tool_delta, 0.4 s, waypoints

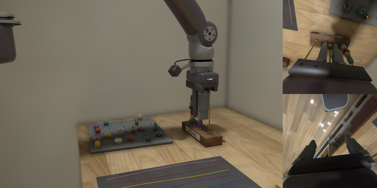R -231 70 127, 0 100 0, 49 0 87, 94. L 160 221 714, -1 100 0, -26 0 96, 20. Base. Camera 291, -1 21 98, 100 4 0

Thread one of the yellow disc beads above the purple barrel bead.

R500500500500500500500 L500500505500500500515 B500500500
